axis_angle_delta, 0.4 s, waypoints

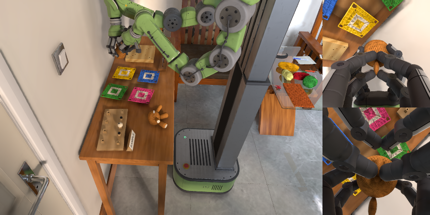R 565 -98 986, -8 31 -95, 68 71 18, 43, tips 20 -28 145, 18 30 145, -18 32 145, -18 -30 145. L 537 -75 1033, 50 -40 -77, 78 60 19, 0, tips 18 7 146, 18 -6 146, -18 -8 146, -18 9 147. Base. Camera 301 984 1643, 2 -72 -70, -100 -5 2

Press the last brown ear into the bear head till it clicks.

right position: 0.0 0.0 0.4; rotation: 0.83 0.56 0.01 0.1; gripper: 2.8; thumb: -0.2 4.2 -2.0; index: 0.2 -5.9 -3.7; middle: 0.2 -6.0 -4.3; ring: 0.2 5.8 -4.3
left position: 0.0 0.0 -0.8; rotation: 0.64 0.75 0.16 0.6; thumb: 0.0 -0.2 -0.1; index: 0.0 0.4 -0.2; middle: 0.0 0.6 -0.2; ring: 0.0 -0.8 -0.2
base: 0.0 0.0 0.0
